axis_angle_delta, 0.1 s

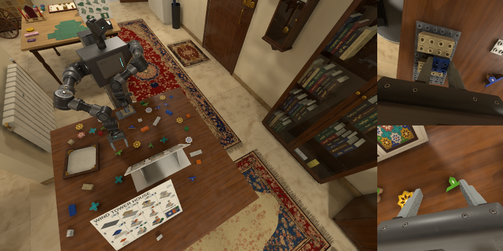R 689 -322 72, 44 -17 -88, -36 -93 0, 80. L 385 -105 52, 0 0 -100, 99 -12 0, 30. Base. Camera 1374 -335 1156, -38 40 -83, 67 74 5

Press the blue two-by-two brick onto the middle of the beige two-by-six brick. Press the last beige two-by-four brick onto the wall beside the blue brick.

right position: 0.0 0.0 0.0; rotation: 0.50 -0.86 0.08 0.1
left position: 0.0 0.1 -0.1; rotation: -0.50 -0.84 -0.20 0.1; gripper: 0.0
base: 0.0 0.0 0.0
